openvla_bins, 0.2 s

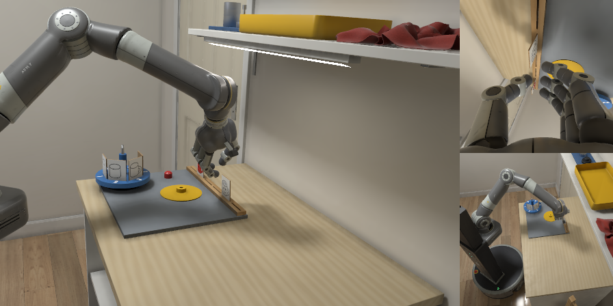R -39 27 1256, -2 64 77, -89 35 -31, 15, tips 0 -20 176, 30 18 178, 0 18 178, -30 18 178. Base. Camera 541, 5 -95 -29

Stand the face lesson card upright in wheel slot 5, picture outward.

147 136 134 127 142 144 25 128 128 128 128 128 128 128 128 128 128 128 128 128 128 128
